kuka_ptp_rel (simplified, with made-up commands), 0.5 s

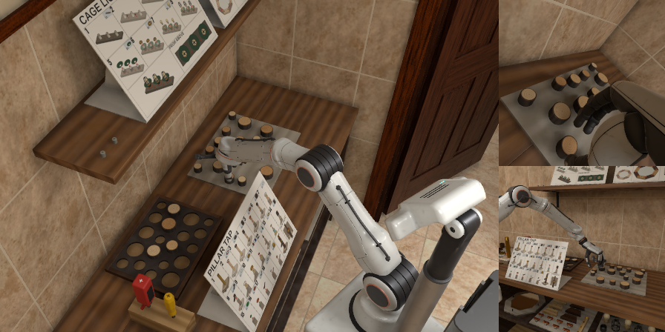R joints 1 48 78 -61 42 73, 815 -97 67, 2 -2 -100, 68 -73 3, 48, tips 22 32 177, 34 102 178, 8 101 177, -14 57 94, -31 55 85. Torso joints 536. Base. Camera -177 746 1523, 49 -46 -74, -68 -73 1

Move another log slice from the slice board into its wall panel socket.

PTP_REL {A1 -0.37, A2 2.54, A3 -0.76, A4 -1.69, A5 -1.03, A6 2.99}
GRIP(37.9)
SET_thumb({thumb_x -0.2, thumb_y 4.9, thumb_z 0.0})
SET_index({index_x -0.8, index_y -7.7, index_z 0.0})
SET_middle({middle_x 0.9, middle_y -4.7, middle_z 0.0})
